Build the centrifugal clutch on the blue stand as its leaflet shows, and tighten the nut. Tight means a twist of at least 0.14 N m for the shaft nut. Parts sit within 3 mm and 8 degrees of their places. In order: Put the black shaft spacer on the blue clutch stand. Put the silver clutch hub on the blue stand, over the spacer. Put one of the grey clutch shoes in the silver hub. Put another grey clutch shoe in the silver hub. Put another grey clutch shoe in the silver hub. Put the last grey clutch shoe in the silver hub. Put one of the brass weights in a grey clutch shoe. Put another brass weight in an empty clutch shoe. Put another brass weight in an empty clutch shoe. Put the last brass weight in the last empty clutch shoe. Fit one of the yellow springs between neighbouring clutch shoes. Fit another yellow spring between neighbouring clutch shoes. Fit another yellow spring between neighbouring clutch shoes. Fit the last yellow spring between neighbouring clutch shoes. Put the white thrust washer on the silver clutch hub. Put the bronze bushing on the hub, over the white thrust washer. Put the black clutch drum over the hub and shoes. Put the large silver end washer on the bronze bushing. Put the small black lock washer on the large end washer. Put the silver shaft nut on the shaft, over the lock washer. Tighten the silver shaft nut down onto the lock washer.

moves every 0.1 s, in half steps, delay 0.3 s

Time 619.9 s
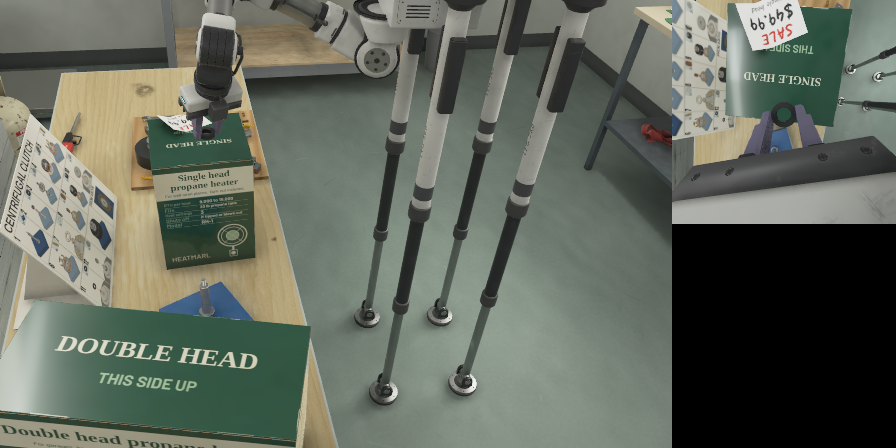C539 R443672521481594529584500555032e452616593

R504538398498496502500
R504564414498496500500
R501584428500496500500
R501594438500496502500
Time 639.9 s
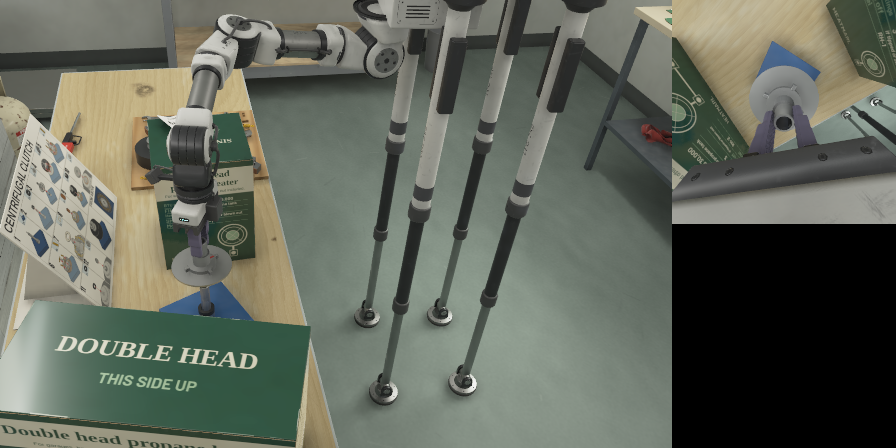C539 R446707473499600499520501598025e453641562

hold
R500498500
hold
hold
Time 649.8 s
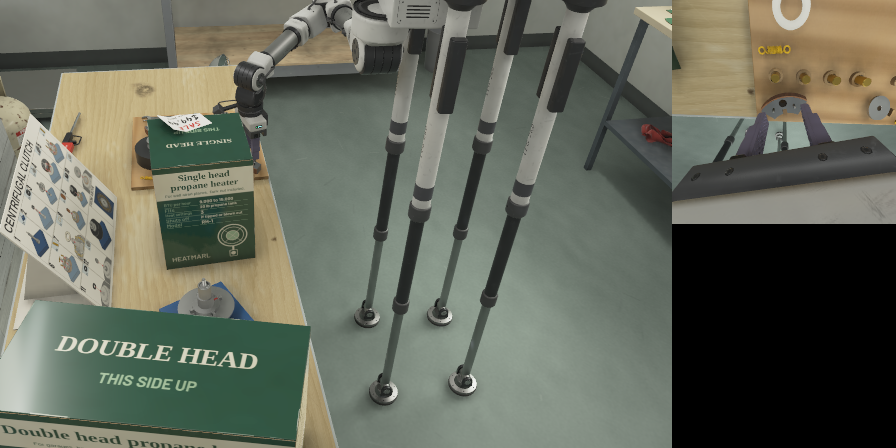C539 R455744616500600499452500588046e505665689

hold
R502502500
R502506500
R502510500
R502510500
R502510498
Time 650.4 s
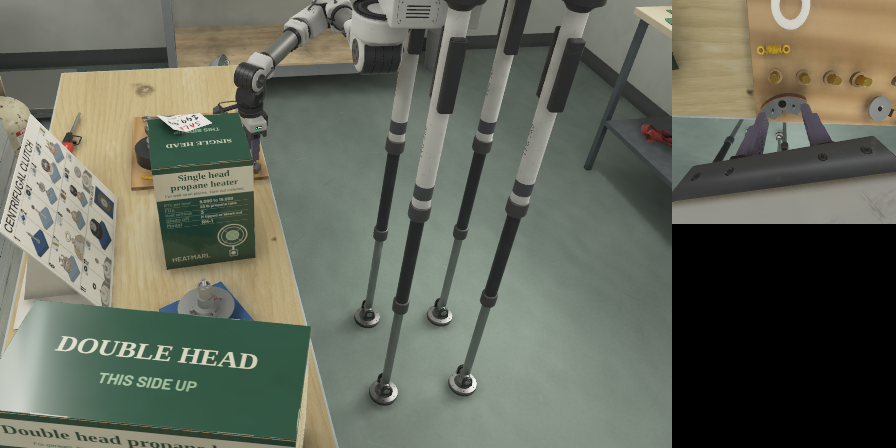C539 R455744616500600500452500588046e505665689

R502512500
R502512500
R500512500
R500510500
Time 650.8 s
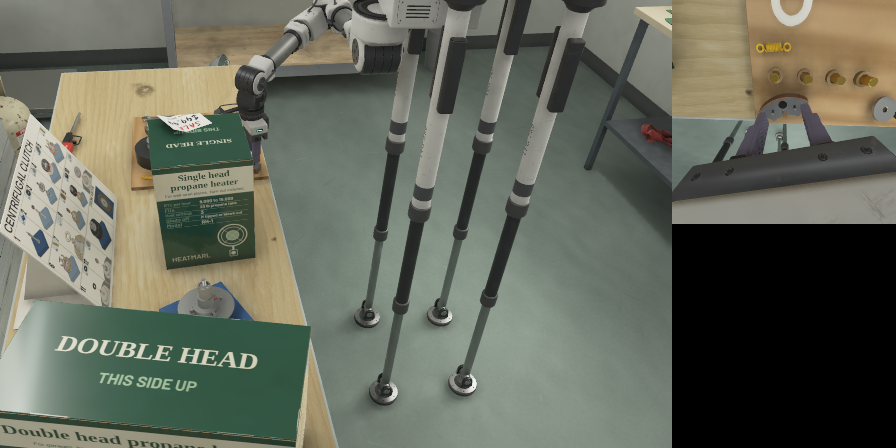C539 R456746616500600499452500588046e505667689

R500510500
R500508500
hold
R500502500
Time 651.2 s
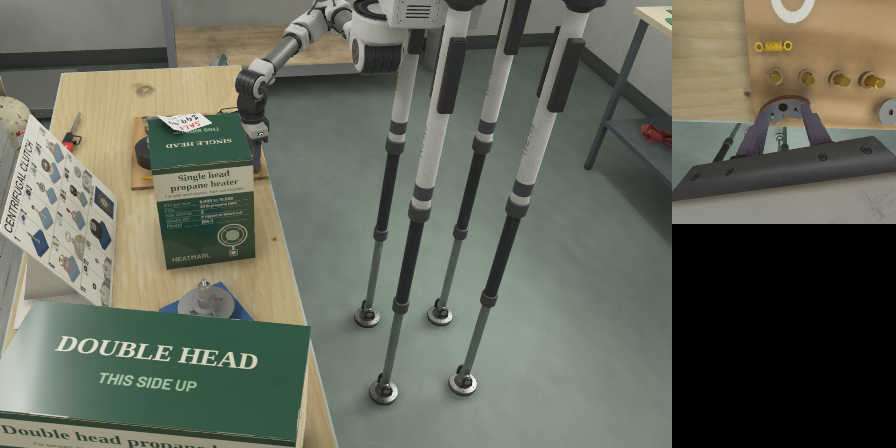C539 R456749616500600499452500588046e505668688

R500500500500500500479
hold
R500500500
hold
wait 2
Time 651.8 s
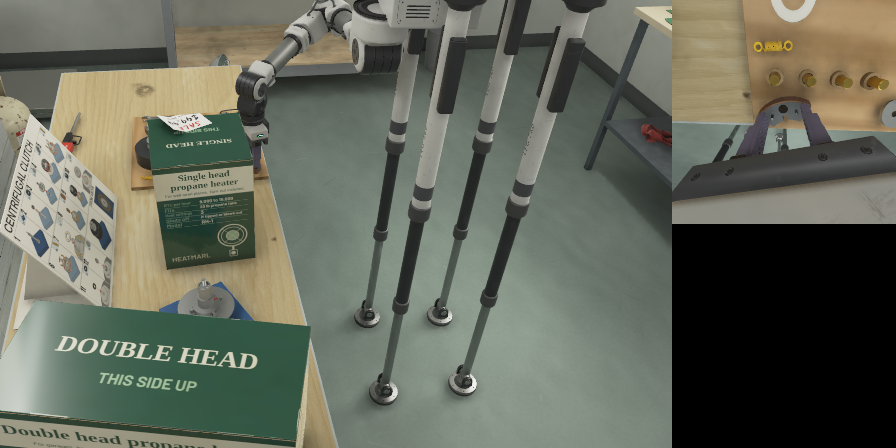C539 R456749616500600499452500588046e505668688

hold
hold
R500490500
R500476500
R500452500
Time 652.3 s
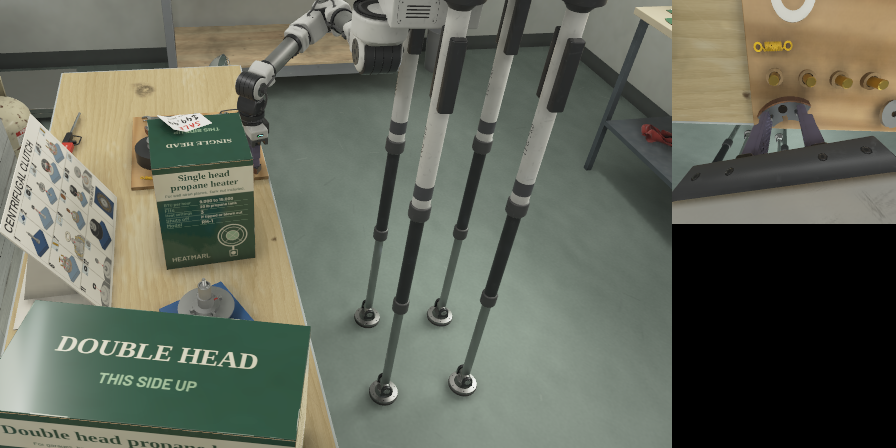C539 R456749616500600499452500588036e505668688

R498430498
R498410496e502456504
R496396494500498500500e502450504
R492390488
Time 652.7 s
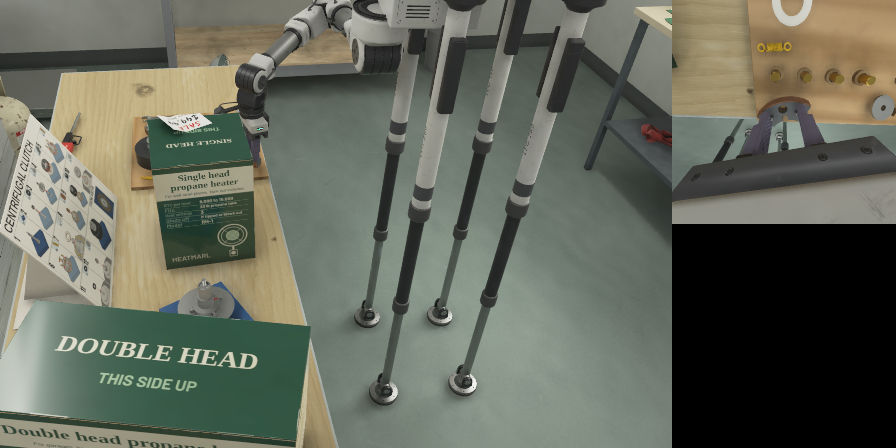C539 R456740616500600499452500588036e505663689

R488390480500498500500
R485392474498498500500
R483392470
R483394470500498498500
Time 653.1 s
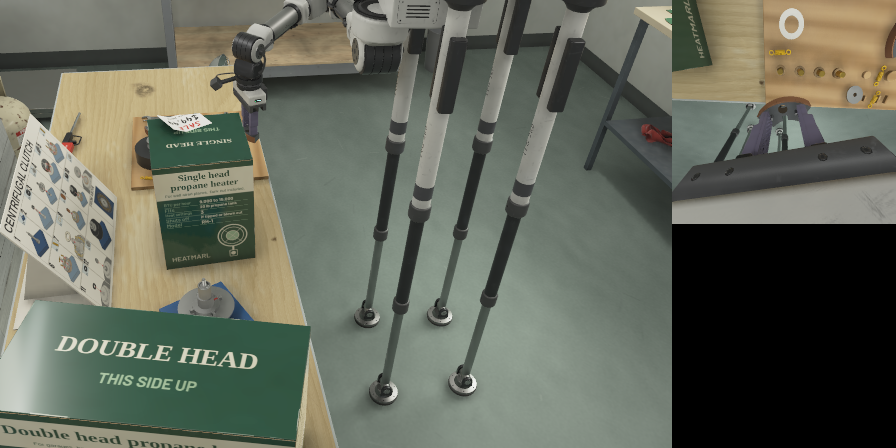C539 R454717613499600500451500587036e503651689

R485394468e464452479
R487394466500498500500
R491396464
R493400454500496500500
